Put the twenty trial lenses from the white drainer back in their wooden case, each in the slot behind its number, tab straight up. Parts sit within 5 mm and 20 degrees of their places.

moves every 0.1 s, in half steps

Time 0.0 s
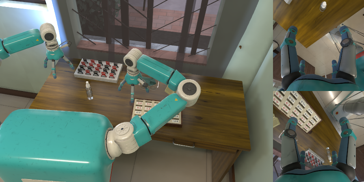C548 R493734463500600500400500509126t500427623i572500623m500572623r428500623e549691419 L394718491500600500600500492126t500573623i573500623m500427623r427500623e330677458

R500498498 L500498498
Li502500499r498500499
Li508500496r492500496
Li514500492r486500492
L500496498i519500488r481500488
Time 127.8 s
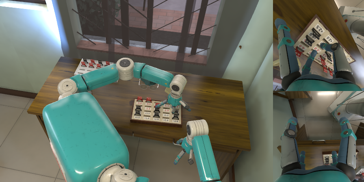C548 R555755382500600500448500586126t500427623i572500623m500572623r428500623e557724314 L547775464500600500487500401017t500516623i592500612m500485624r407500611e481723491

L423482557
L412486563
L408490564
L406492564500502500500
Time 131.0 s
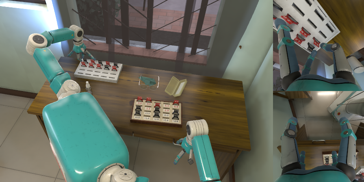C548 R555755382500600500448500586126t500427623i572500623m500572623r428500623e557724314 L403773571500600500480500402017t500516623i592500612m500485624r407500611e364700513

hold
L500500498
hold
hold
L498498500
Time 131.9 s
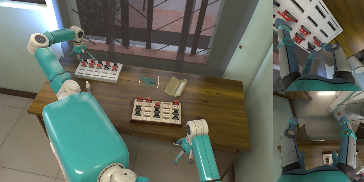C548 R555755382500600500448500586126t500427623i572500623m500572623r428500623e557724314 L403776573500600500480500402017t500516623i592500612m500485624r407500611e365701515

L501532506t500495500m500506499
L498532502500498500500t500495500m500506500
L498524500t500495500m500505500
L500516498t500495500m500505500
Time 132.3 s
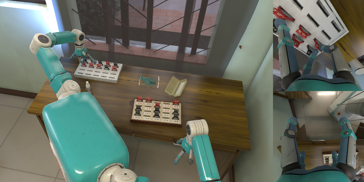C548 R555755382500600500448500586126t500427623i572500623m500572623r428500623e557724314 L404783575500600500480500402006t500510623i592500612m500491623r407500611e367703517

Lt500495500m500506500
Lt500495500m500504500
L498498500t500497498i504500497m500505497r497500498
Lt500494496i501500499m500511493r500500499
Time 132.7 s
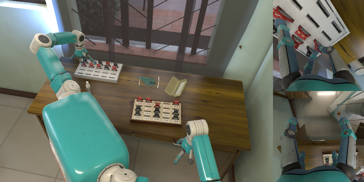C548 R555755382500600500448500586126t500427623i572500623m500572623r428500623e557724314 L404784574500600500480500402001t500507624i593500612m500493625r406500611e367703518

L498498500t500494495i497500502m500512492r504500503
L500490500t500492495i495500504m500512493r505500504
L500480500t500492496i495500504m500511494r505500504
L500462498i495500504r505500504
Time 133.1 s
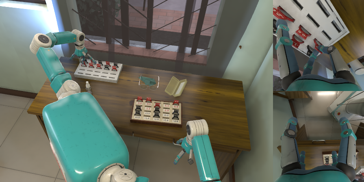C548 R555755382500600500448500586126t500427623i572500623m500572623r428500623e557724314 L404782574500600500480500402000t500507623i590500614m500494623r410500614e367703517

L502446498i494500504r506500504
L509434494
L516428488r505500503
L532438478i497500502r505500503
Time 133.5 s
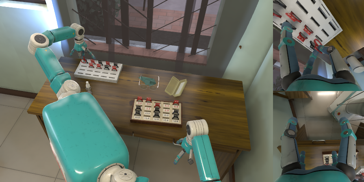C548 R555755382500600500448500586126t500427623i572500623m500572623r428500623e557724314 L406769573500600500480500402000t500506623i584500618m500494623r416500618e365701515

L550450468
L570464457i497500502r504500502
L585474448i499500500
L590482445500498500500
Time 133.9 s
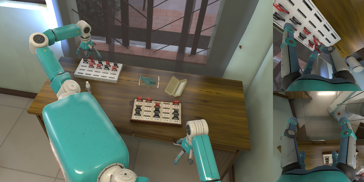C548 R555755382500600500448500586126t500427623i572500623m500572623r428500623e557724314 L420761564500600500481500402000t500506623i581500620m500494623r421500620e367700516

L591488442r502500501
L593490442i497500501r502500501
L591492442
L593492442500498500500i496500502r502500501
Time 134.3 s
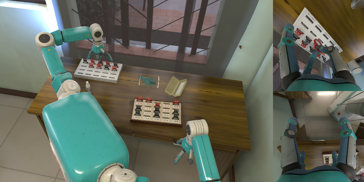C548 R555755382500600500448500586126t500427623i572500623m500572623r428500623e557724314 L440759552500600500481500402000t500506623i579500620m500494623r423500621e374704522

L591494442i496500502
L591494442e567520534
L591494442500498498500
L593494442
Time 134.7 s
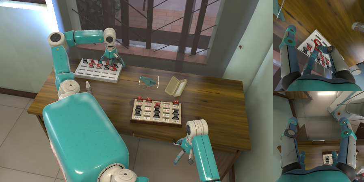C548 R555755382500600500448500586126t500427623i572500623m500572623r428500623e557725314 L461758539500600500483500401000t500506623i576500622m500494623r424500622e389708530

L591498442500498500500
L593498442
L591496442
L593498442500498498500
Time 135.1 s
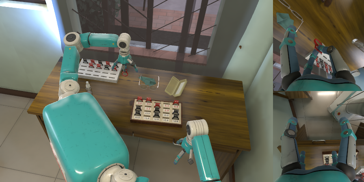C548 R555755382500600500448500586126t500427623i572500623m500572623r428500623e557724314 L481758526500600500484500401000t500506623i575500622m500494623r424500622e410713534

L591500442e597504494
L591500442e600506488
L591500442502498500500e604506478
L591504442
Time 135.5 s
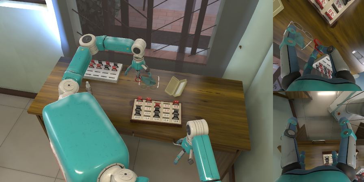C548 R555755382500600500448500586126t500427623i572500623m500572623r428500623e557724314 L502759514500600500485500401000t500506623i575500622m500494623r424500622e432714531

L591506442
L591508442500498498500
L591512442
L590516445
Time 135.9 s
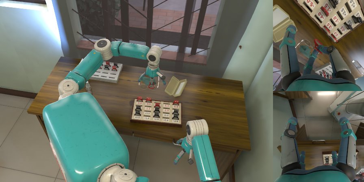C548 R555755382500600500448500586126t500427623i572500623m500572623r428500623e557724314 L522761501500600500487500401000t500506623i575500622m500494623r424500622e453716522

L586520446
L577524450
L566530458
L545536471
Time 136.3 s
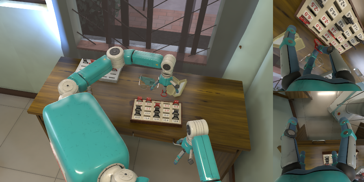C548 R555755382500600500448500586126t500427623i572500623m500572623r428500623e557724314 L539767491500600500486500401000t500506623i575500622m500494623r424500622e469720508

L527538482502498498500
L510536491
L503526497
L500514500
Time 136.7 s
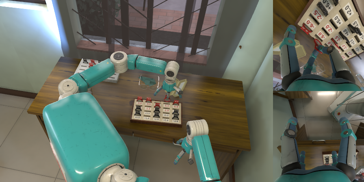C548 R555755382500600500448500586126t500427623i572500623m500572623r428500623e557724314 L543775488500600500487500401000t500506623i575500622m500494623r424500622e472724505

L498504500
hold
hold
hold
L498498498
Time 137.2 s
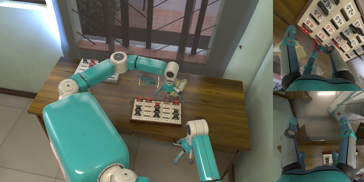C548 R555755382500600500448500586126t500427623i572500623m500572623r428500623e557724314 L543776488500600500487500401000t500506623i575500622m500494623r424500622e472724505

L497500497
L499504494
L499508494
L497508497
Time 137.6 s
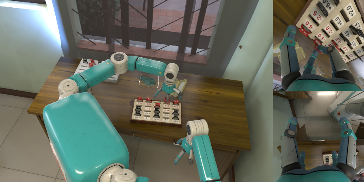C548 R555755382500600500448500586126t500427623i572500623m500572623r428500623e557724314 L543778488501600500487500401000t500506623i575500622m500494623r424500622e472725505

L498508498
L498508500
L498508500
L498508498
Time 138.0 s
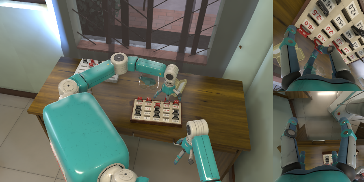C548 R555755382500600500448500586126t500427623i572500623m500572623r428500623e557724314 L543780488500600500487500401000t500506623i575500622m500494623r424500622e472726505

L500508498
L500508498
L500508500
L498508500
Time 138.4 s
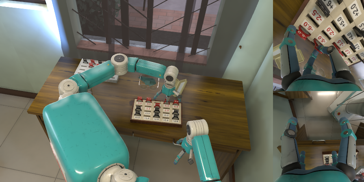C548 R555755382500600500448500586126t500427623i572500623m500572623r428500623e557724314 L543783488500600500487500401000t500506623i575500622m500494623r424500622e472727505

L498508500
L498506500
hold
hold
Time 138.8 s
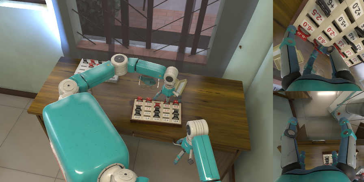C548 R555755382500600500448500586126t500427623i572500623m500572623r428500623e557724314 L543784488501600500487500401000t500506623i575500622m500494623r424500622e472728505

Lt500496498m500507497
Lt500499500m500501500
Lt500501500m500499500
Lt500503500m500498500
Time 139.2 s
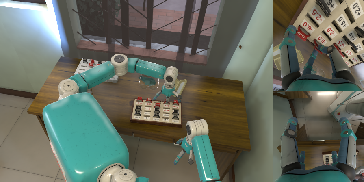C548 R555755382500600500448500586126t500427623i572500623m500572623r428500623e557724314 L543784488501600500487500401002t500508624i575500622m500492624r424500622e472728505

Lt500504499m500497499
Lt500506499i504500498m500494499r496500498
Lt500504500i512500494r489500494
Li516500491m500496500r486500491
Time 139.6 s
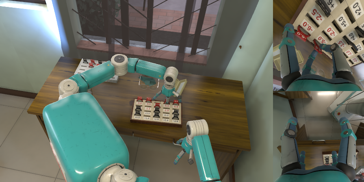C548 R555755382500600500448500586126t500427623i572500623m500572623r428500623e557724314 L543784488500600500487500401012t500513623i583500619m500488623r417500619e472728505

L500492498t500502500i514500490m500496500r486500491
L500484498t500502500m500498500
L496474501i506500495r493500495
L491464506i506500495
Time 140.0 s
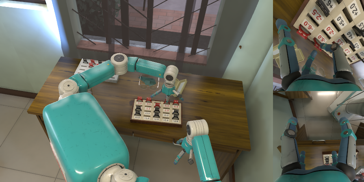C548 R555755382500600500448500586126t500427623i572500623m500572623r428500623e557724314 L543781488500600500487500401016t500515623i592500612m500485623r405500610e472727505

L480460511i506500495r498500498
L462464521i503500497r499500499
L442474536500502502500r498500498
L425484548r497500497
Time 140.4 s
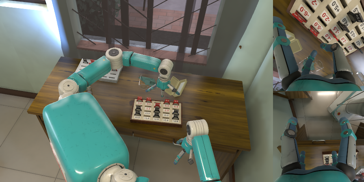C548 R555755382500600500448500586126t500427623i572500623m500572623r428500623e557724314 L533774494500600501486501401016t500515623i596500609m500485623r406500611e465723513

L412490555
L407492558
L405492559498502500500r498500498
L405492559
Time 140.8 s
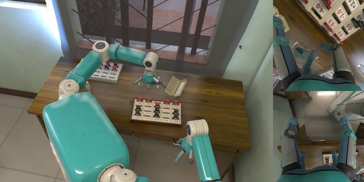C548 R555755382500600500448500586126t500427623i572500623m500572623r428500623e557724314 L513773507500600500486500401016t500515623i596500608m500485623r406500611e446722527

L403490559
L403490559500502502500
L405490559
L403490561500502500500r498500498
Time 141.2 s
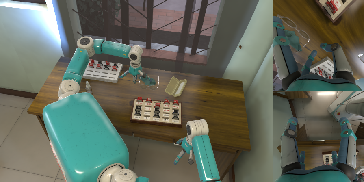C548 R555755382500600500448500586126t500427623i572500623m500572623r428500623e557724314 L492772520500600501484501401016t500515623i596500608m500485623r406500611e424720534

L403490559e395474506
L405490559498502500500
L405492559r498500498
L403494561500502502500
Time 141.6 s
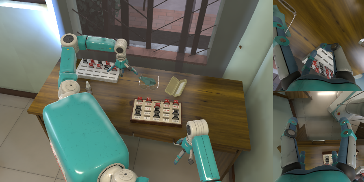C548 R555755382500600500448500586126t500427623i572500623m500572623r428500623e557724314 L474771532500600500483500401016t500515623i596500608m500485623r407500612e401714534

L405494561
L405496559500502500500r498500498
L403496561500502500500
L403496561r496500496
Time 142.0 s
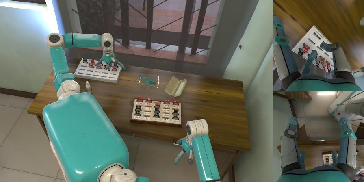C548 R555755382500600500448500586126t500427623i572500623m500572623r428500623e557724314 L451770547500600500482500402016t500515623i596500608m500485623r409500613e383709528

L403498561500502500500
L405498559
L407498558
L414498554
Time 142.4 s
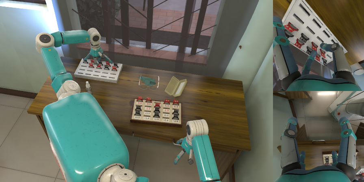C548 R555755382500600500448500586126t500427623i572500623m500572623r428500623e557724314 L430770560500600500481500402016t500515623i596500608m500485623r408500612e372704521

L423500548500502500500
L437502539
L451504530
L470508519
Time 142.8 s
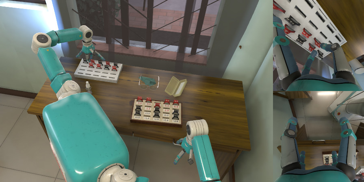C548 R555755382500600500448500586126t500427623i572500623m500572623r428500623e557724314 L418771568500600500480500402016t500515623i596500608m500485623r408500612e368702518

L484510510
L495508503
hold
hold
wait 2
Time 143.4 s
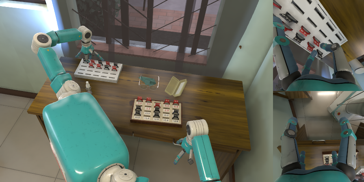C548 R555755382500600500448500586126t500427623i572500623m500572623r428500623e557724314 L417773569500600500480500402016t500515623i596500608m500485623r408500612e368702518

L499504504
L500510510
L501520512
L502526510t500496500m500504500
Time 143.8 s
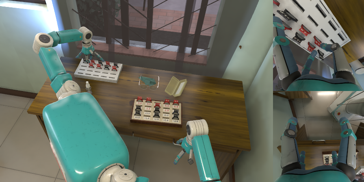C548 R555755382500600500448500586126t500427623i572500623m500572623r428500623e557724314 L417776571500600500480500402016t500515623i596500608m500485623r408500612e370703519

L501532506t500495500
L498534502t500495500m500505500
L500526500t500495500m500505500
L500516498t500495500m500505500
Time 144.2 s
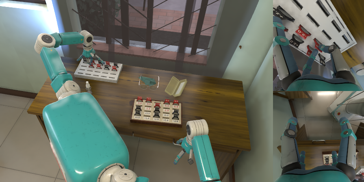C548 R555755382500600500448500586126t500427623i572500623m500572623r428500623e557724314 L417783572500600500480500402005t500509623i596500608m500491623r408500612e371705521

Lt500495500m500505500
Lt500495500m500505500
Lt500498498i499500501m500505497
Lt500495496i496500503m500510494r498500499
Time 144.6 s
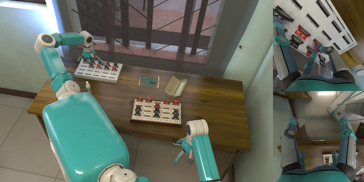C548 R555755382500600500448500586126t500427623i572500623m500572623r428500623e557724314 L417784572500600500480500402001t500507624i596500609m500493624r408500612e372705521

Lt500494495i495500504m500511493r502500501
L498490500t500492496i495500504r504500503
L500480500i495500504r505500504
L500462498i495500504r506500504
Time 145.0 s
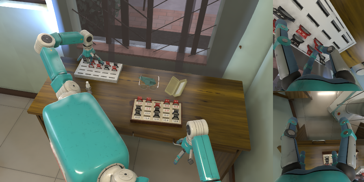C548 R555755382500600500448500586126t500427623i572500623m500572623r428500623e557724314 L417781572500600500480500402000t500506623i590500613m500493623r411500615e371705521

L502448498i494500504r506500504
L506438492i494500504
L511434487i494500504r505500503
L521444475i494500503
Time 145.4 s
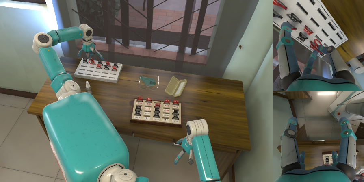C548 R555755382500600500448500586126t500427623i572500623m500572623r428500623e557724314 L419768570500600500480500402000t500506623i583500618m500493623r417500619e369702518

L535460463i494500503r504500502
L552472447500498500500i494500503
L563480434
L569484425i497500502r503500501
